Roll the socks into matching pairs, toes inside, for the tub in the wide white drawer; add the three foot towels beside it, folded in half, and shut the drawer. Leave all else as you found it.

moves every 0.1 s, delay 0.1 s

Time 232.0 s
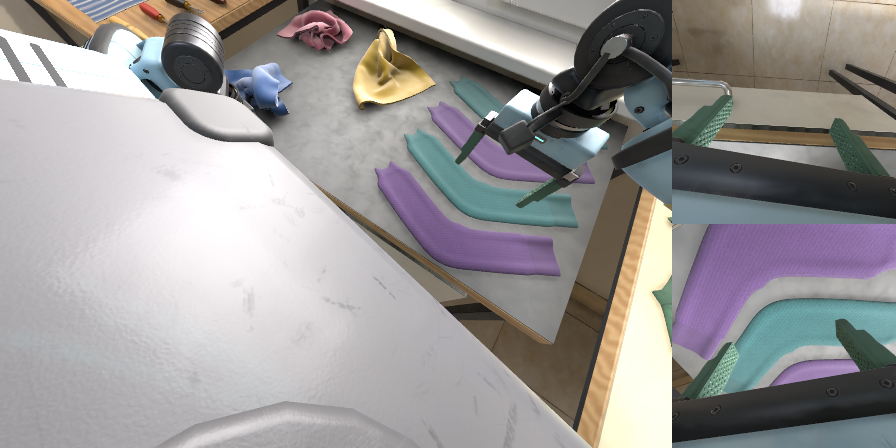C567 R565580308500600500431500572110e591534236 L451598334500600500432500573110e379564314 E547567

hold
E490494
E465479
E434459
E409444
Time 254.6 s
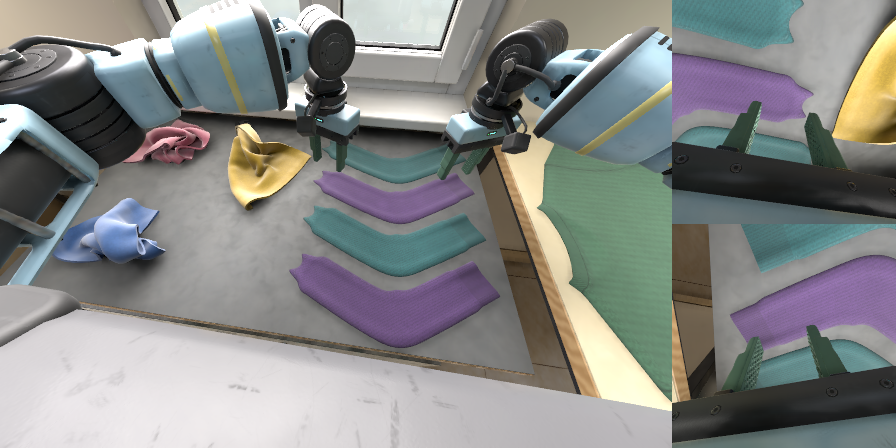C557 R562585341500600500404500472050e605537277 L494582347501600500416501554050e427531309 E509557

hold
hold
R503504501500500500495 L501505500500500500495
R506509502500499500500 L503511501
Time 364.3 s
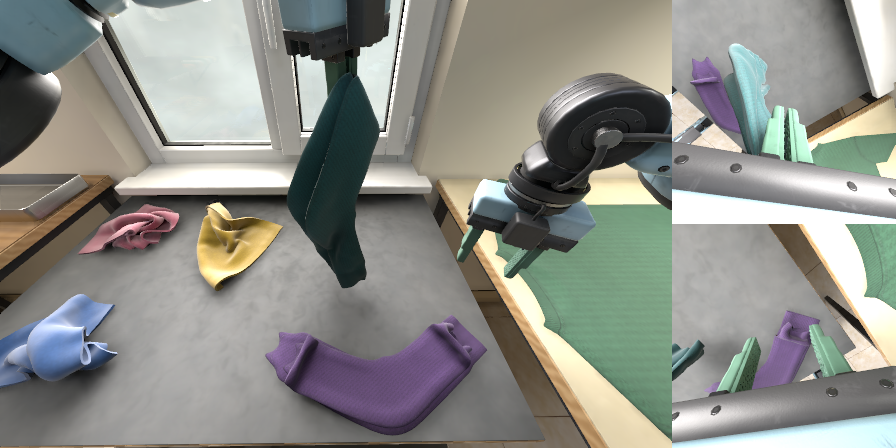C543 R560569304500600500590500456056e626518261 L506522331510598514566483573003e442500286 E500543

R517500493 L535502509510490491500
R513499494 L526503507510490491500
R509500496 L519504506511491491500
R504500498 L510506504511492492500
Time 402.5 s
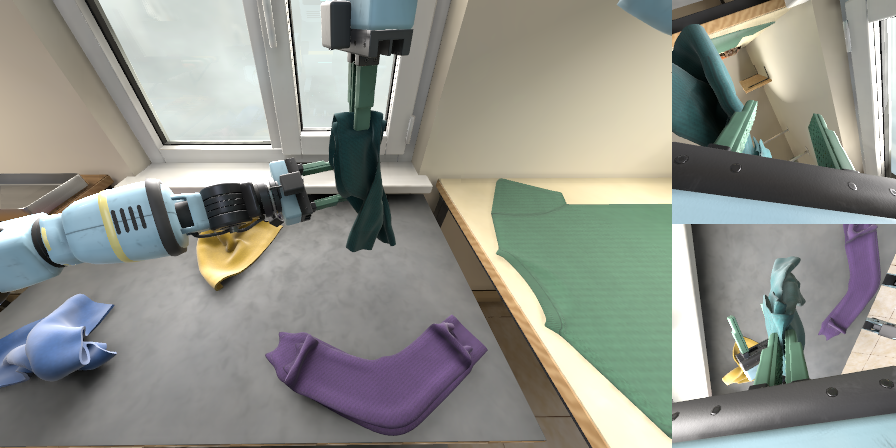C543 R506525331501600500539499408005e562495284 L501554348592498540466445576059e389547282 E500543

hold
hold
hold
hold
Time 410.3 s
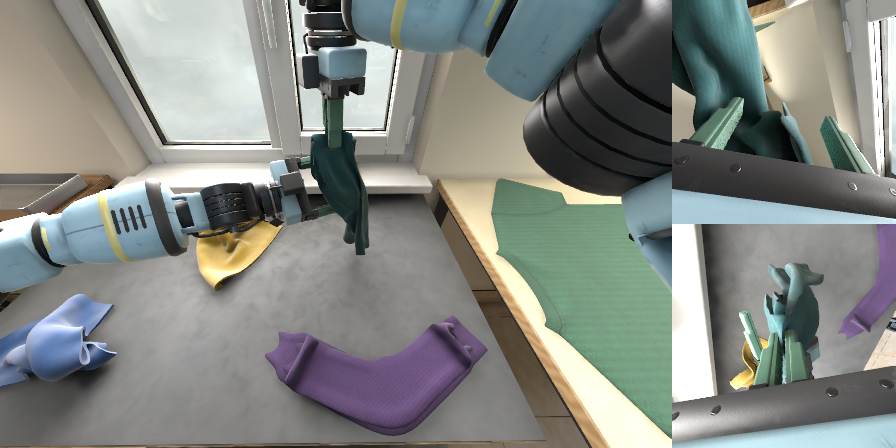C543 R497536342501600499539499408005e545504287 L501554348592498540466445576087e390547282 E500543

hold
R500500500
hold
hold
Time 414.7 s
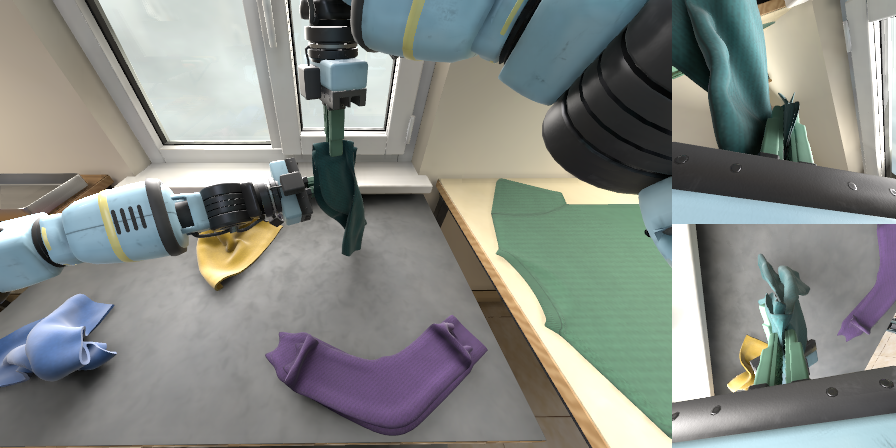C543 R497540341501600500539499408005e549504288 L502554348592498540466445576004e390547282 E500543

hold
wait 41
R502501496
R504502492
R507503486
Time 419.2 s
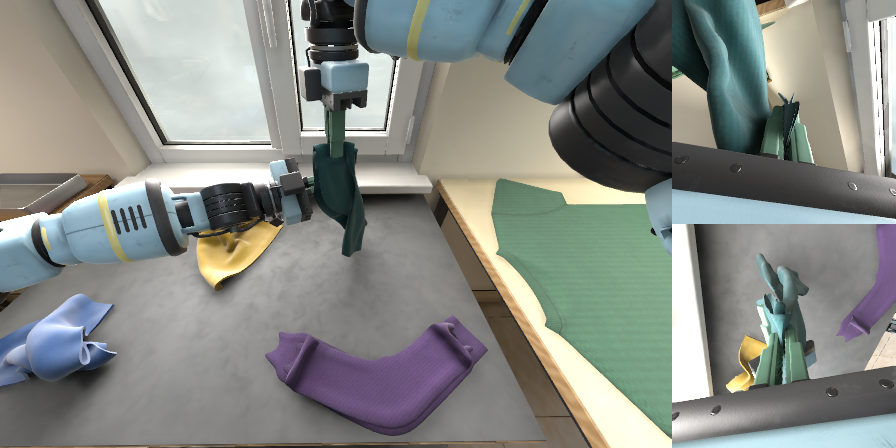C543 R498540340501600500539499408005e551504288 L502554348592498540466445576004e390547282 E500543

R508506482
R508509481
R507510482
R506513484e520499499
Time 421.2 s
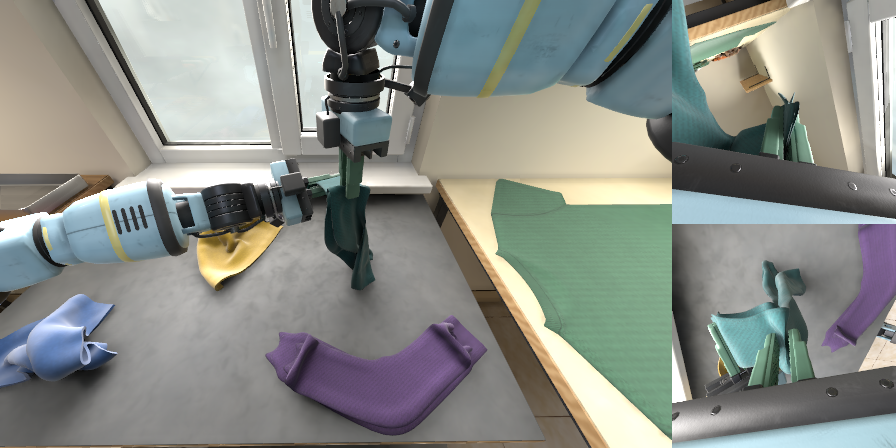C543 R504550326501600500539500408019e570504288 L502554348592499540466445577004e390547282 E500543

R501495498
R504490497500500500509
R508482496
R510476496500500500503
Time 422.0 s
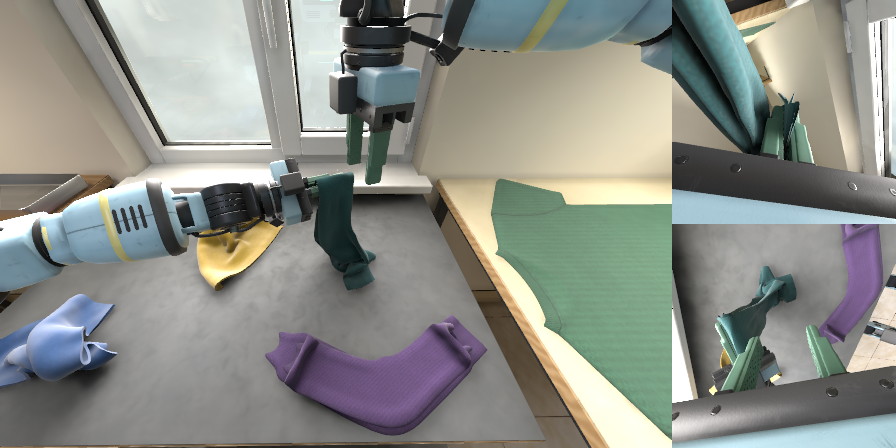C543 R508538324500600500539500408050e573499285 L502554348592499540466445577004e390547282 E500543

hold
hold
hold
hold
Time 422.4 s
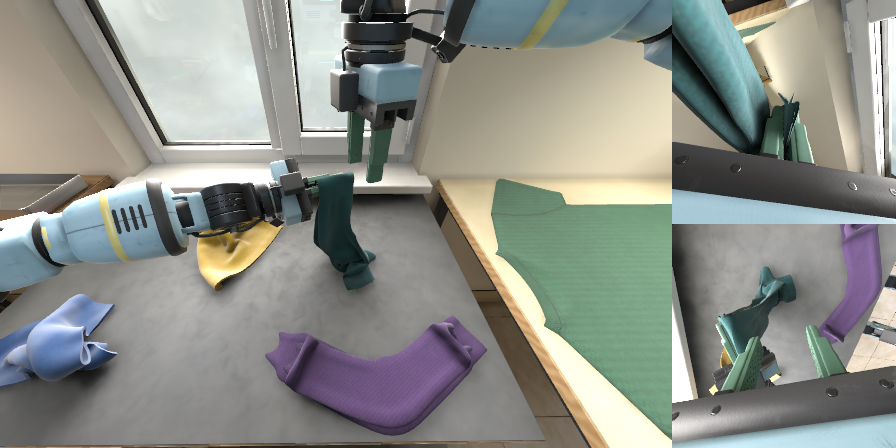C543 R508538324501600500539500408050e573499285 L502554348592499540466445577004e390547282 E500543

hold
hold
hold
hold
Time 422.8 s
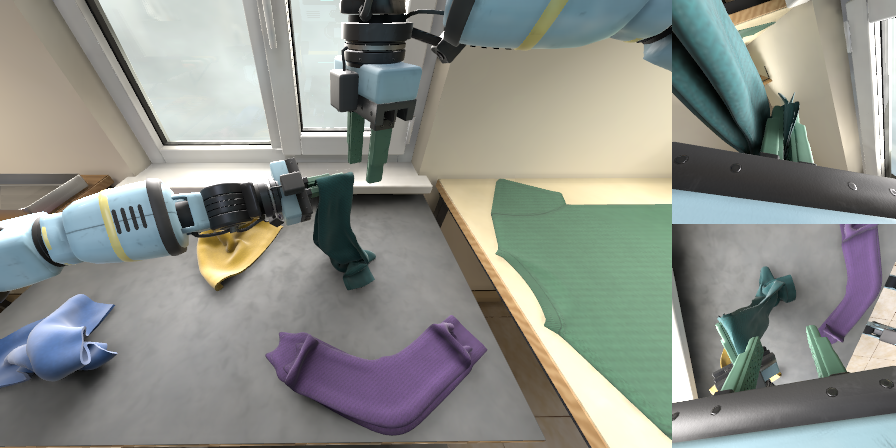C543 R508538324501600500539500408050e573499285 L502554348592499540466445577004e390547282 E500543

hold
hold
hold
hold
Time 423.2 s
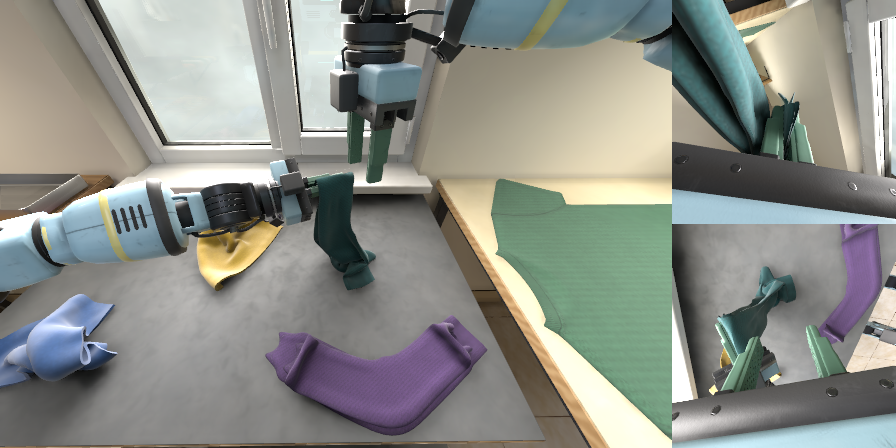C543 R508538324501600500539500408050e573499285 L502554348592499540466445577004e390547282 E500543

hold
hold
hold
hold
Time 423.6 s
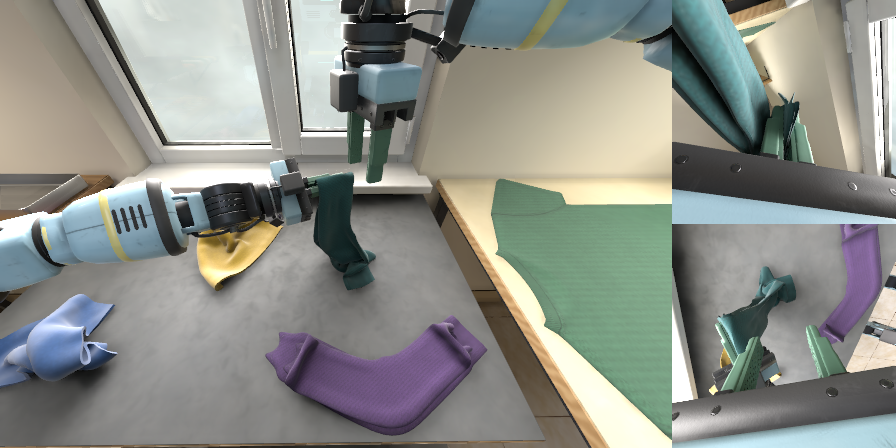C543 R508538324501600500539500408050e573499285 L502554348592499540466445577004e390547282 E500543

hold
hold
R501500501 L500501499497500499500
R502501502500500500503 L501501499494500498500
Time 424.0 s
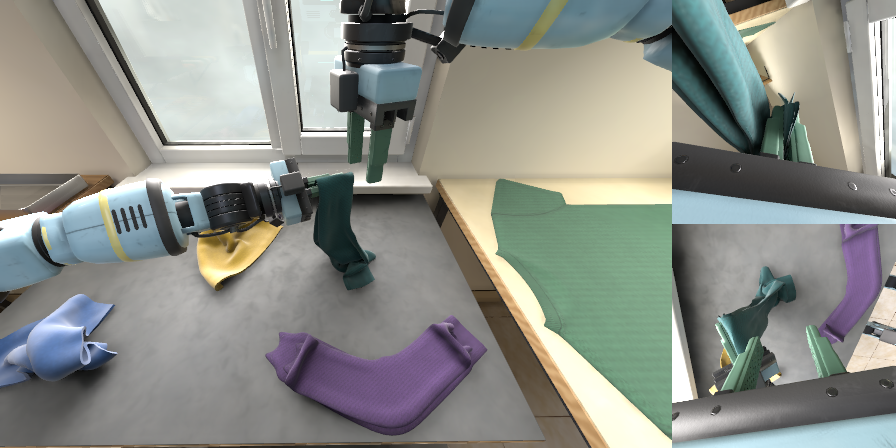C543 R508538324501600500539500408050e573499285 L502554348592499540466446577004e390547282 E500543

R504501503500500501500 L502502498489500496500
R504501504 L503503497484500495500
R505501505499500501500 L503503497483500495500
R505502505499500501503 L502502497483500495500
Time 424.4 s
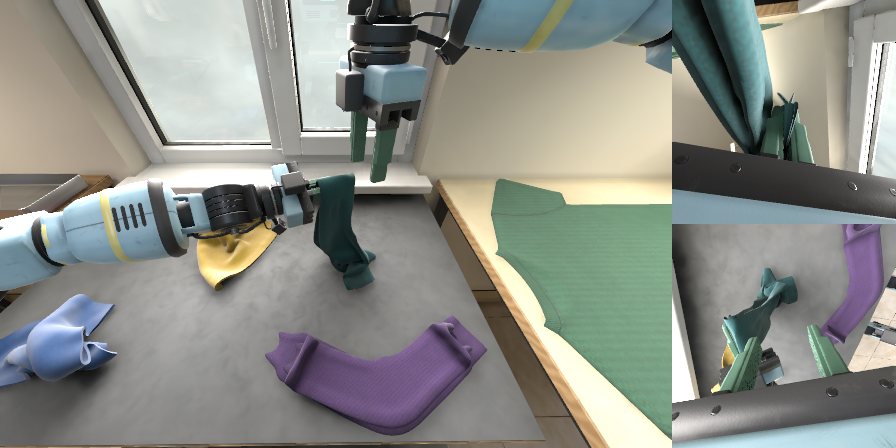C543 R510539325500600500539500408053e574500285 L502555347592500539463463585004e390546282 E500543

R505502505 L502503497482500494500
R505501505500500501500 L502502498483500494500
R505501505500500502500 L502502498483500494500
R505502505499500502504 L502502498483499494500
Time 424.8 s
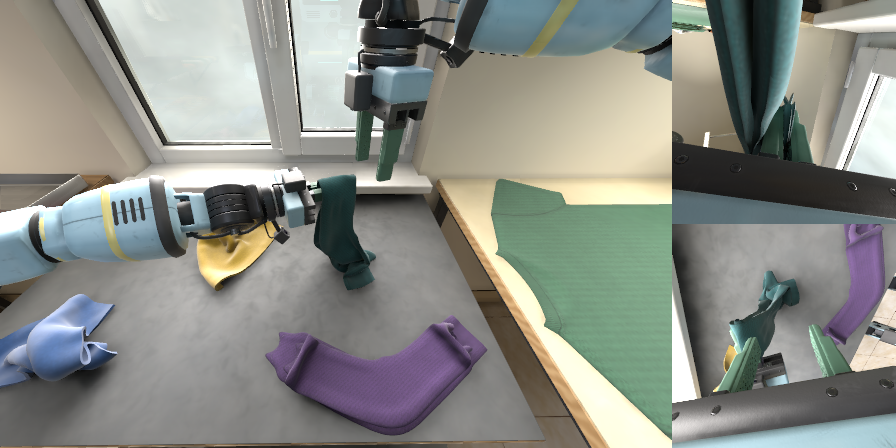C543 R512539328498600499539500408056e576501286 L503556346592502539461490592004e390544282 E500543

R505502505 L502502498483499494500
R505502505 L501502498483499494500
R505502505500500501500 L501501498483499494500
R505502505500499502504 L501501499483499494500
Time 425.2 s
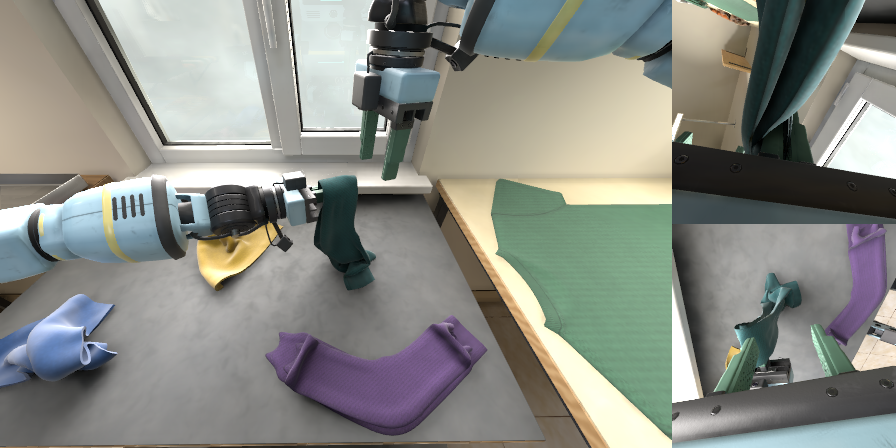C543 R514540330496600498539499408060e577502286 L504557345592504539461517590004e390542283 E500543

R505502505 L501501499483499493500
R504502505499500501500 L501502499483498493500
R504502505 L500502499483498494500
R504502504500500501504 L501501499484499494500
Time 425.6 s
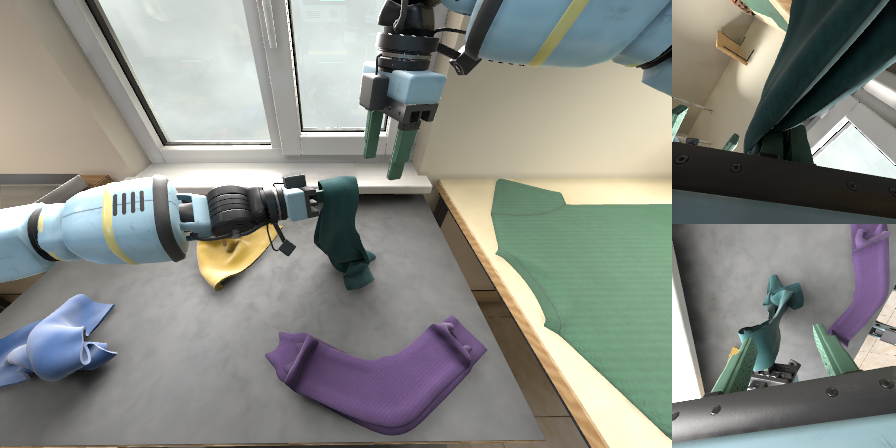C543 R516541332494600497539499408064e578503286 L504558345592505540462544582004e391542283 E500543

R505501504500500501500 L501500499484499493500
R505501504499500501500 L501501499483498493500
R504502505499500501500 L500501499483498493500
R503503505500500501504 L501501499483499493500
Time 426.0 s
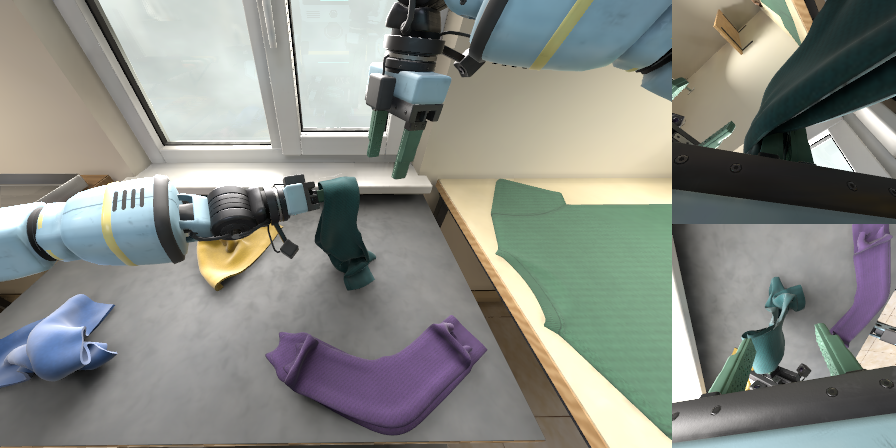C543 R518542334492600496540499408068e579504287 L505558345591505540467566567004e391541283 E500543

R504502504500500502500 L501501500483499493500
R504501504 L501500500484498493500
R504502504499500501500 L500501499484498493500
R503502504499500501504 L499501500484498493500
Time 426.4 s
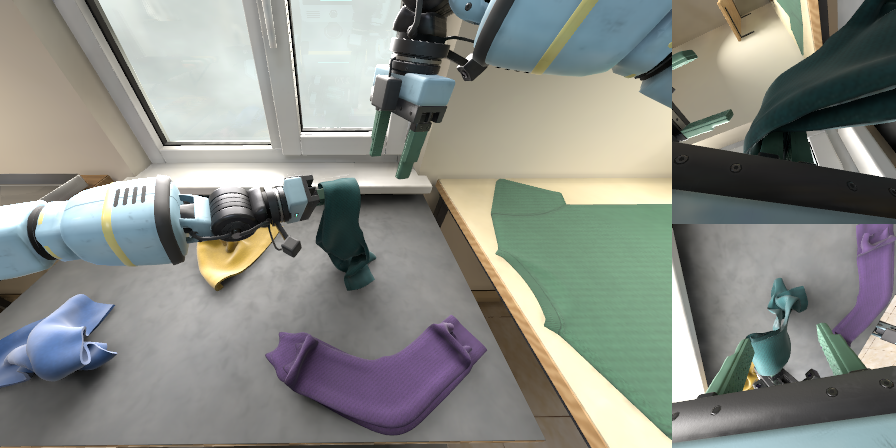C543 R520543336490599496540500408072e580506287 L505559344591505541474584547004e391541283 E500543

R504502504 L500501500484498493500
R504502504500500501500 L501501499483498492500
R504502504500500501500 L500502500483498492500e500500500
R503502504500500501504 L500502500484498493500
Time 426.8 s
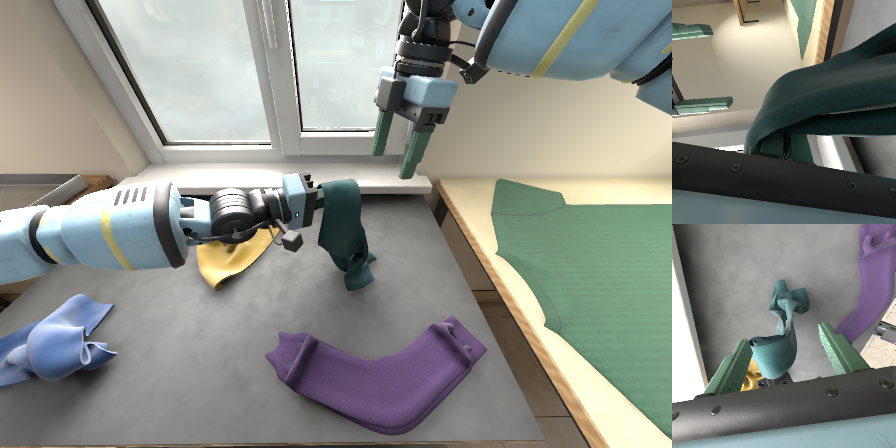C543 R522544338489599495540500408076e581507287 L505559344591505542484596524004e391542283 E500543

R503502504499500502500 L500502499484498493500
R503502504 L500504499484498492500
R503502504 L500503500484498492500e500502500
R503502504500500501504 L500503499484498492500
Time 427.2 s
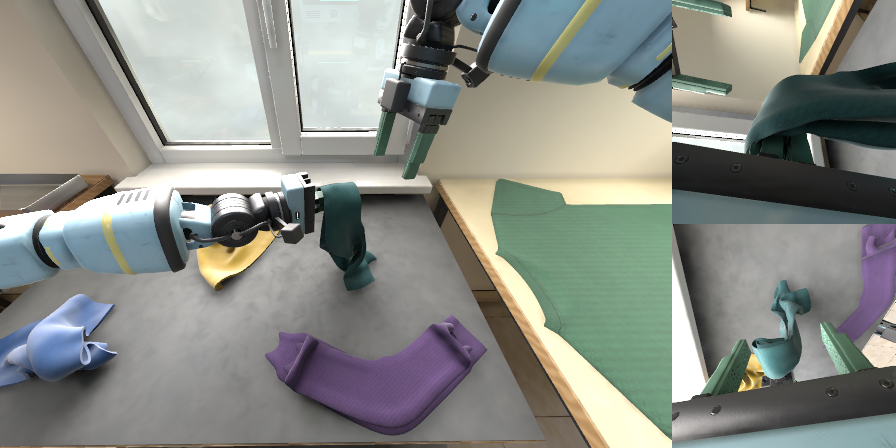C543 R523544339487599494540500408080e581508288 L505560344590505543495600500004e390544283 E500543

R503502503 L500503499484498492500
R503502503499500501500 L499504499484498492500e499505499
R503502504499499501500 L499503499484499492500e499504499
R502502504500499502504 L499503499484499492500
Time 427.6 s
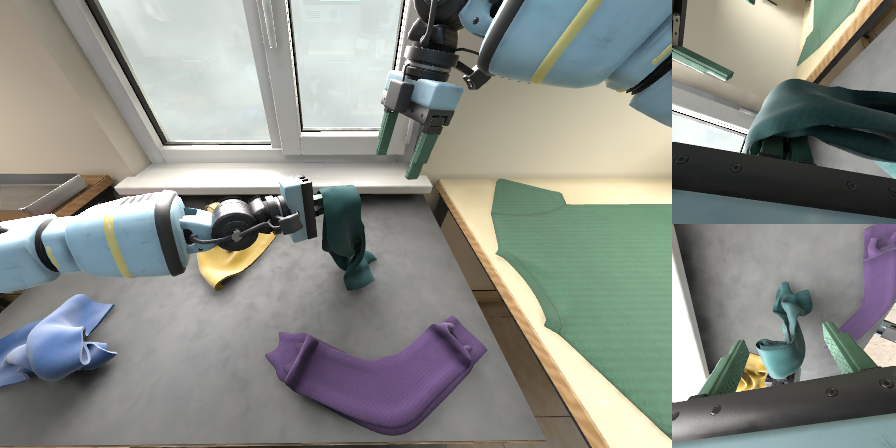C543 R524545341485599493540499408084e582509288 L505562344590504544507597476004e390545282 E500543

R502502503 L500503500484498492500
R503502503499500501500 L500503499483498493500
R502502503499500501500 L500502499483498493500
R502502503500500501503 L499501500484498492500
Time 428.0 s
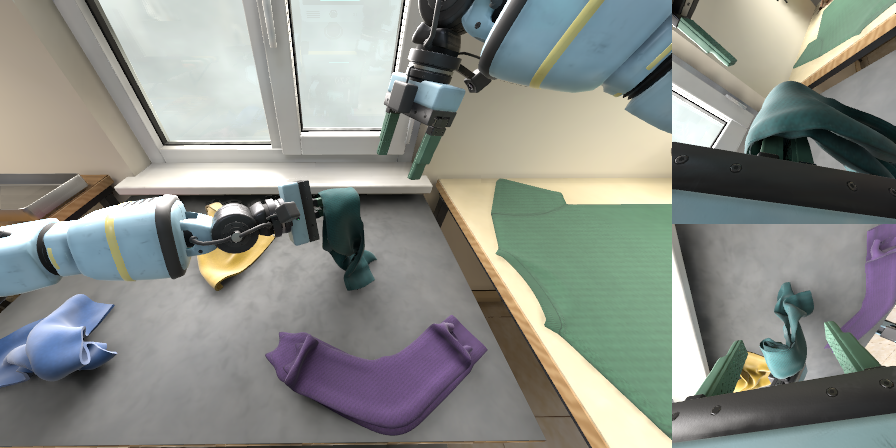C543 R525546343483598492541499409088e582510288 L505563344589505545520584450004e390546282 E500543

R502502503500500502500 L500501499484498492500
R502502503 L500501499484498492500
R502502503499500502500 L500499500484498492500
R501502503499501502503 L499500500484498492500
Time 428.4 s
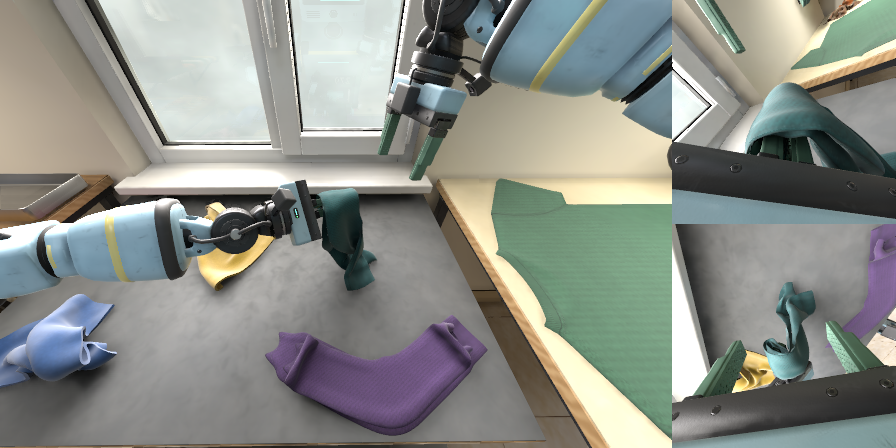C543 R526547344481598492541500409091e582511289 L504563343589505546530569434004e390547282 E500543

R501502503499501502500 L500499500484498492500
R502502502499500502500 L500499499484498492500
R502502502499500502500 L500499499484499492500
R501502503499500502503 L500499500484498492500
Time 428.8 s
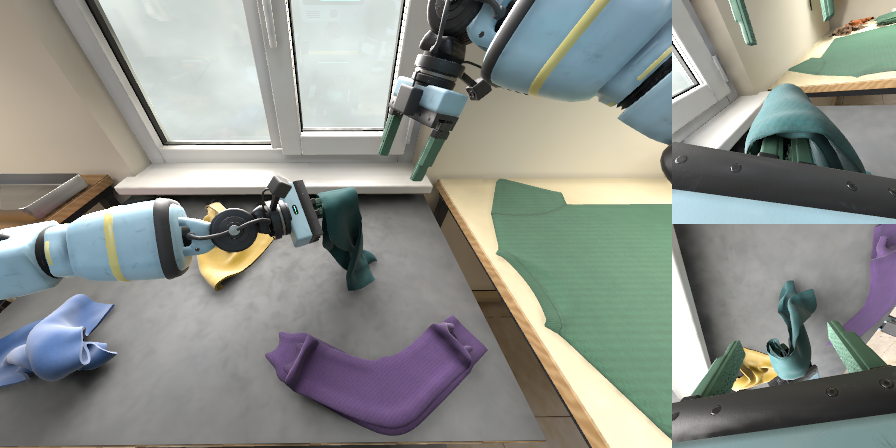C543 R527548345478597490540500408094e583513289 L504563343588505547539547421004e390547282 E500543

R501502503499500502500 L500499500484498492500
R502503502499501502500 L500499500484498492500
R502503502499501503500 L500499500484498492500
R501502503499500503503 L500498500484498492500
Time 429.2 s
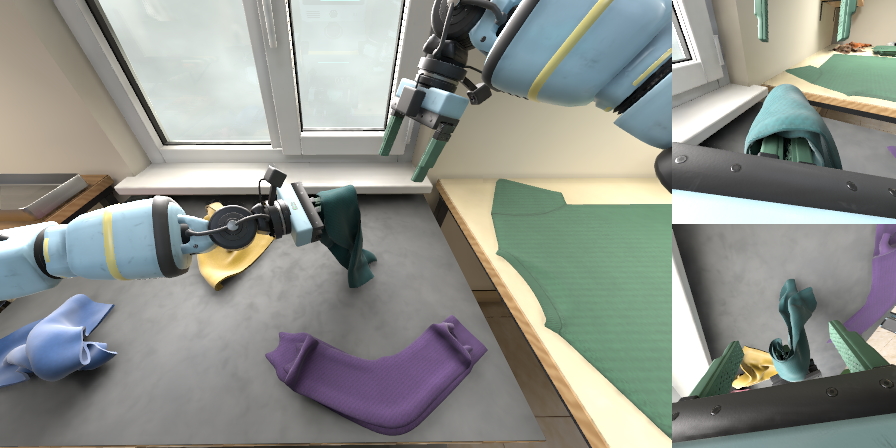C543 R528549346474596489539500408097e583514289 L504563343588506548546521414004e389547282 E500543

R501502503499500502500 L500497500484498492500
R501502502499500502500 L500497500484498491500
R501502502 L500498500484498491500
R502502503500501502503 L500498500484499492500
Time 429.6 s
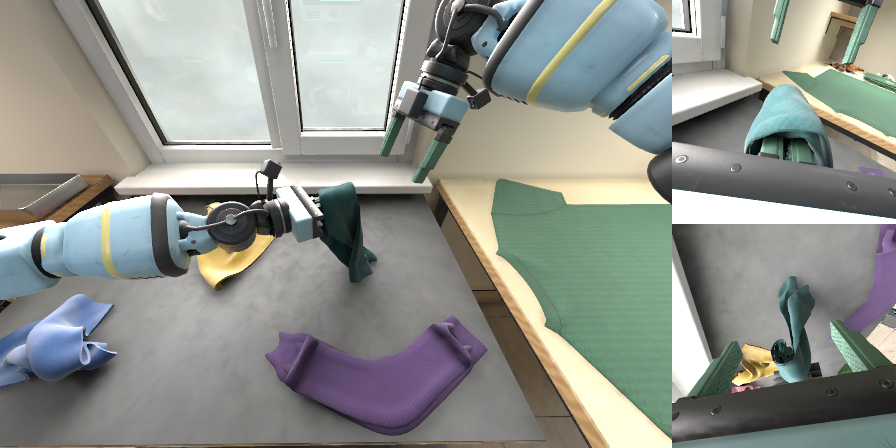C543 R528550347471595487539500408100e583516290 L504562343587506549549490413004e389547281 E500543

R501503502499501503500 L500497500484499492500
R501503502 L500497500484498492500
R501502502499500502500 L500497500484498491500
R501502502499500502500 L500497500484498491500
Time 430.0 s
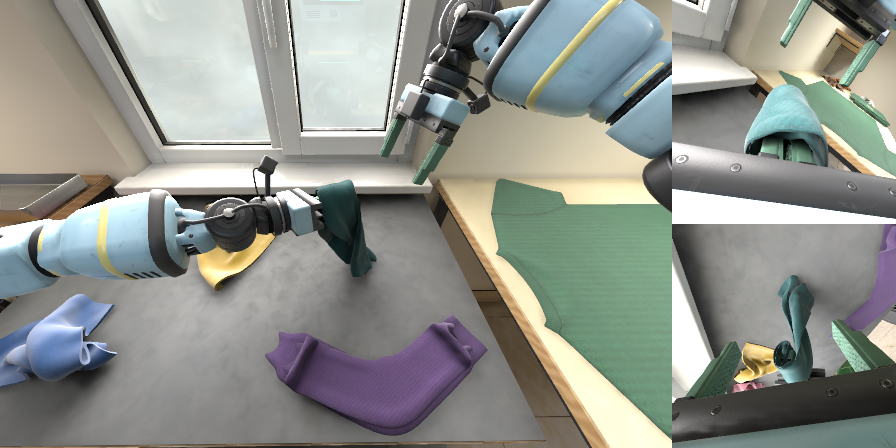C543 R529551348467594486538500408103e584517290 L504560343587506549548464420004e389547281 E500543

R501502502499500502500 L500497500484498492500
R501502502499500502504 L500496500484498492500
R501503502499500502500 L500497500484498491500
R501503502499500502505 L500497501484498491500
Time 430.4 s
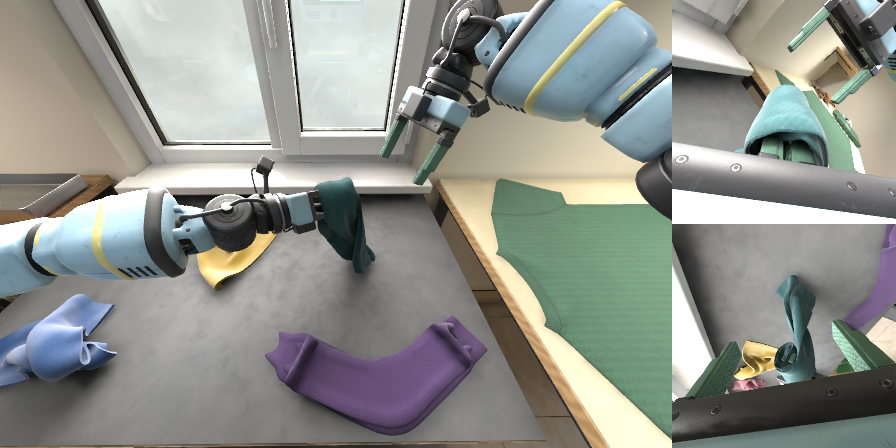C543 R529552349465592485538500408107e583518291 L504559343587507549544442431004e389546281 E500543

R500503502499501502500 L500497501485499491500
R500502501499501502500 L500496500485499492500
R501502501499500502500 L500497500484498492500
R501502501500500502500 L500496500485498492500
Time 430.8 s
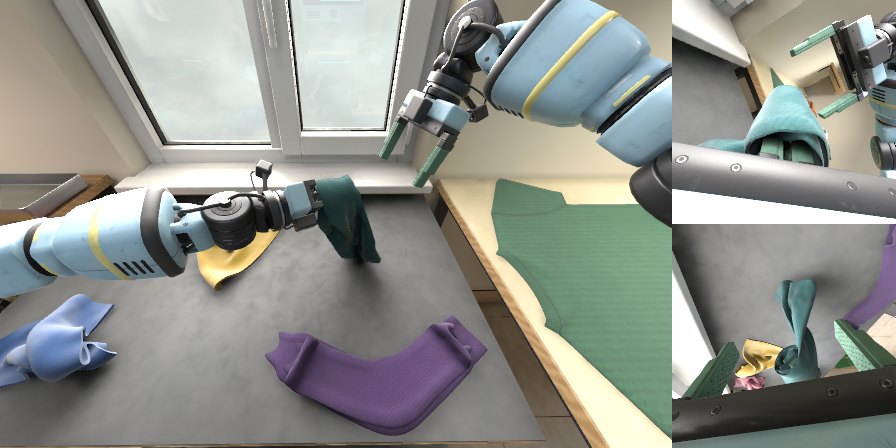C543 R529553350462591484538499407108e584520291 L504558343587507549536423448004e389547281 E500543

R500502501500500502500 L500497500488499493500
L500498500492499495500
R500500501
hold
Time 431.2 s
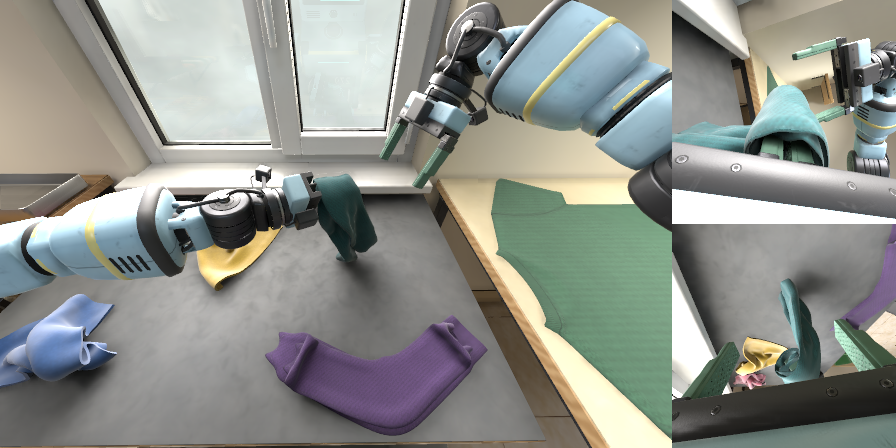C543 R529554350460590484538500407108e584521291 L504557343586507550529413461004e389547281 E500543

hold
hold
L500500500499500500500
hold
